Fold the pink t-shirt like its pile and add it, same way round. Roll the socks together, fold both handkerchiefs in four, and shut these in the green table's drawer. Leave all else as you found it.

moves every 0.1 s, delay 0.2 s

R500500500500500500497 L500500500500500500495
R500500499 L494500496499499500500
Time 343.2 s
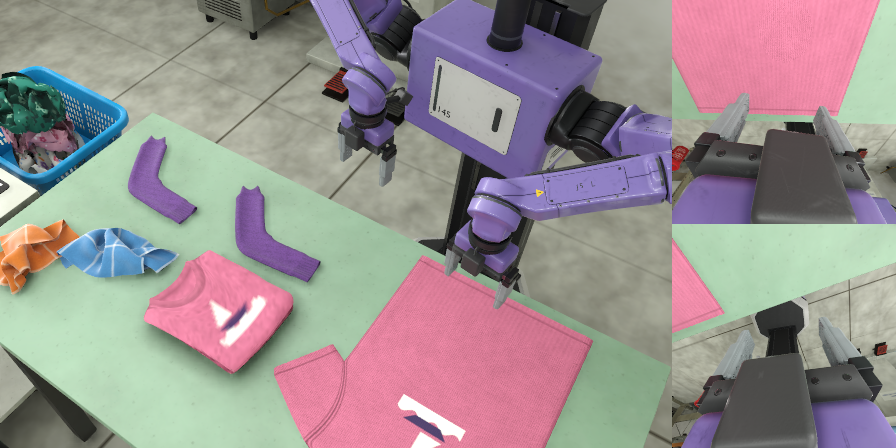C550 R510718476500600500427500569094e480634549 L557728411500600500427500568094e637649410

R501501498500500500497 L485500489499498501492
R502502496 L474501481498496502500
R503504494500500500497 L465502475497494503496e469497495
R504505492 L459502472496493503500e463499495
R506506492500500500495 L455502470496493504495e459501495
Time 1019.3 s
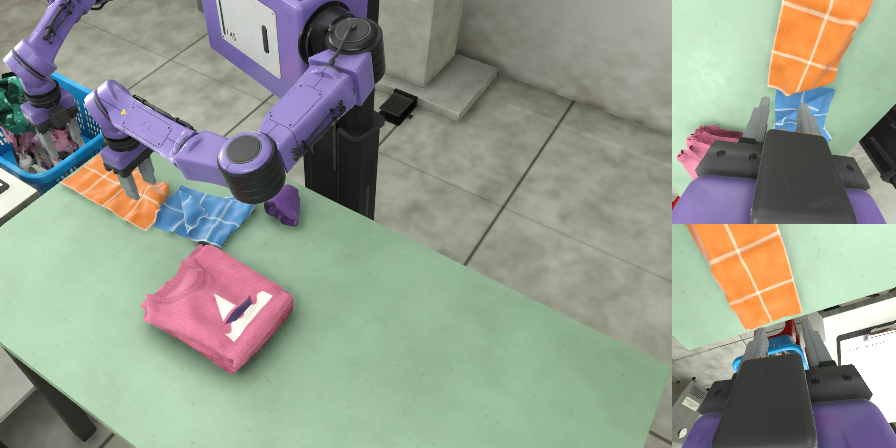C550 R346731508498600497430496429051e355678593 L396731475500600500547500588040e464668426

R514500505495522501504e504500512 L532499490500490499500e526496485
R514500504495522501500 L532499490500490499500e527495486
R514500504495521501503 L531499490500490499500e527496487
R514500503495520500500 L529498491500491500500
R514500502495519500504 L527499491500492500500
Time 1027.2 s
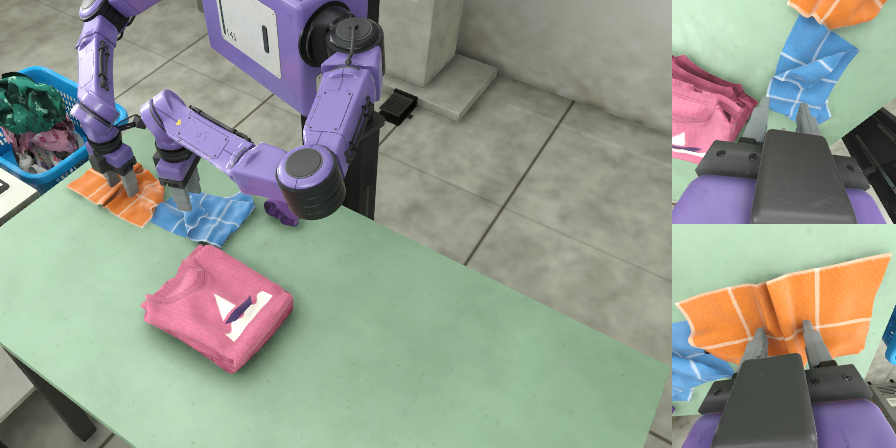C550 R373755499500600500416500554051e360694582 L420730467500600500523500597040e485665415

R500503500500500500493
hold
hold
hold
R499502501500500500493
hold
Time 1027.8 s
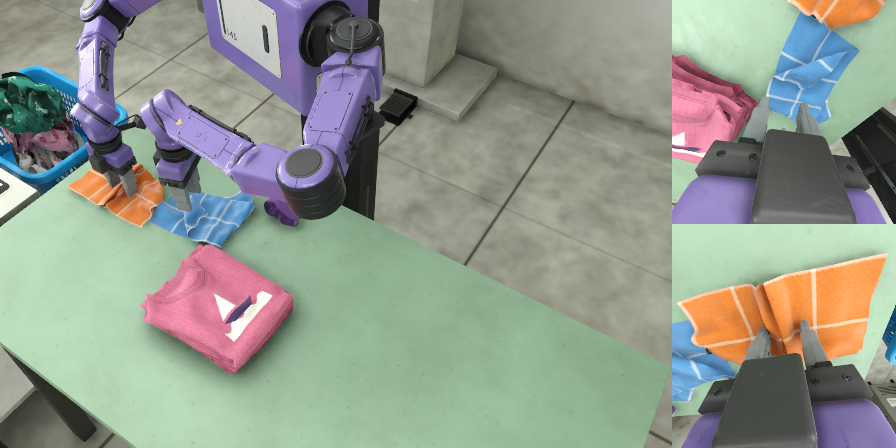C550 R373755499500600500416500554045e360694582 L420730467500600500523500597040e485665415

hold
hold
R500503501501500500494
hold
hold
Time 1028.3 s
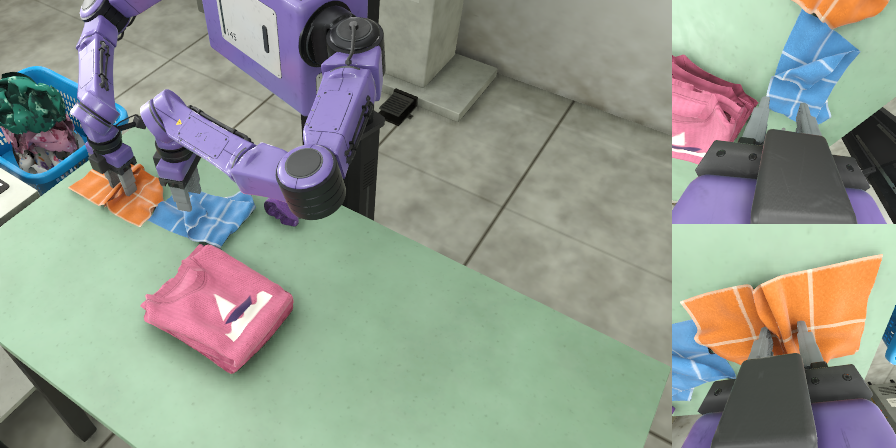C550 R373755499500600500416500554032e360694582 L420730467500600500523500597040e485665415

R500502500500500500500
R500502500500500500493
hold
R499502501500500500494
hold
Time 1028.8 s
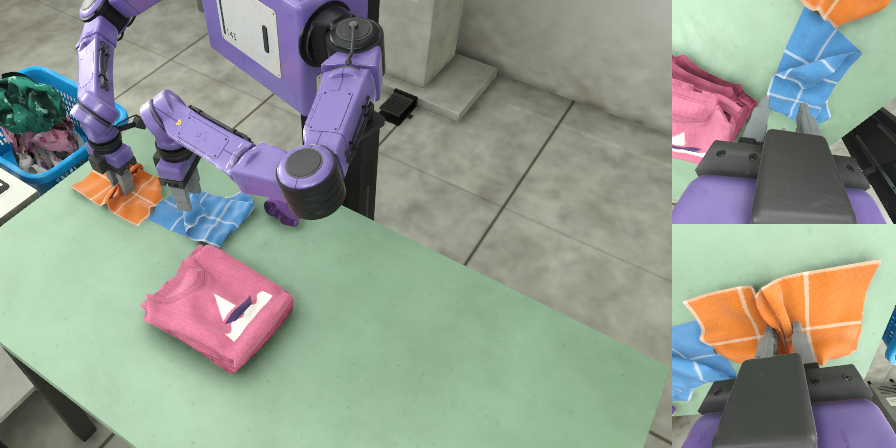C550 R373755499500600500416500554025e360694582 L420730467500600500523500597040e485665415

R499502501500500500493
hold
R500503501500500500495
hold
hold
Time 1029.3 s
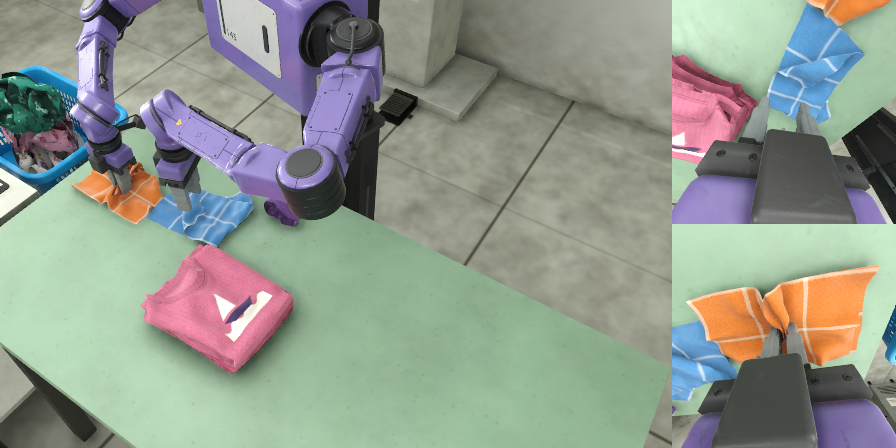C550 R373755499500600500416500554006e360693582 L420730467500600500523500597040e485665415

hold
R500502501500500500495
hold
hold
hold
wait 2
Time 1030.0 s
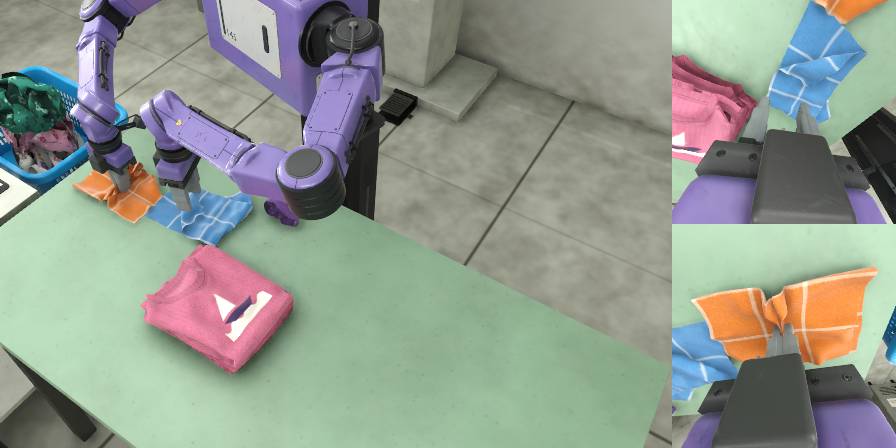C550 R373755499500600499416501554003e360693582 L420730467500600500523500597040e485665415

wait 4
R499498501
R499494501
R499488500
R500483500
R500481500
R501481500e497495499
R500483500
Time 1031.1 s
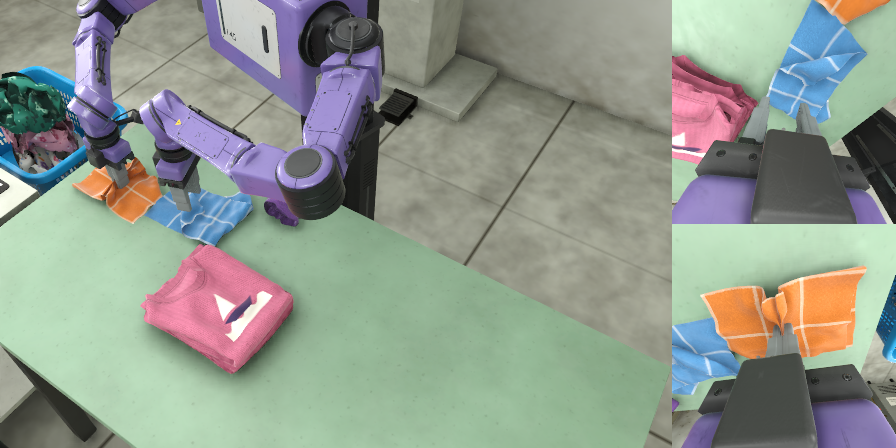C550 R373750500500600499416501554003e358691583 L420730467500600500523500597040e485665415

R500487500501500500500
R500491500
hold
hold
hold
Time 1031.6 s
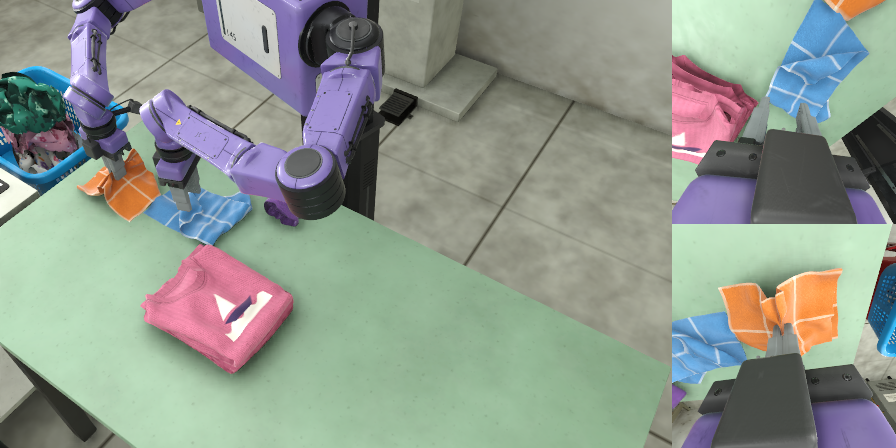C550 R373744500500600500416500554003e357689582 L420730467500600500523500597040e485665415

R500497500
R500494500
R500490500
R500487500
R500484500
R500483500e497495500
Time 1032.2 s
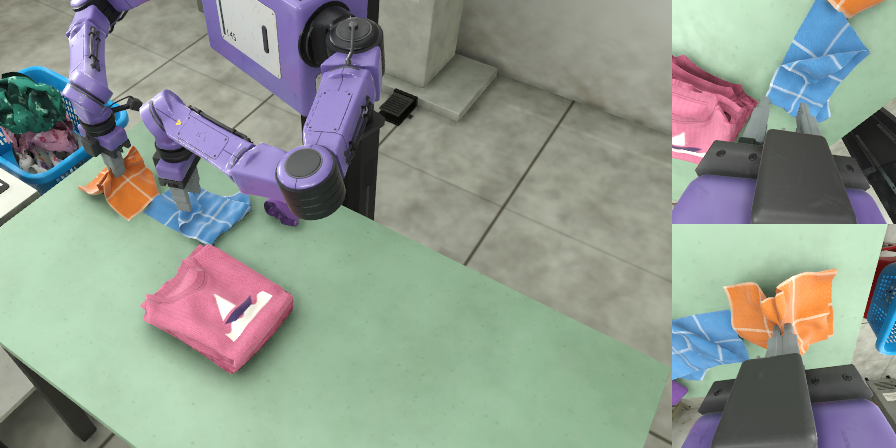C550 R373741499500600500416500554003e357687582 L420730467500600500523500597040e485665415

R500483500
R500483500
R500484500
R500485500
R500487500
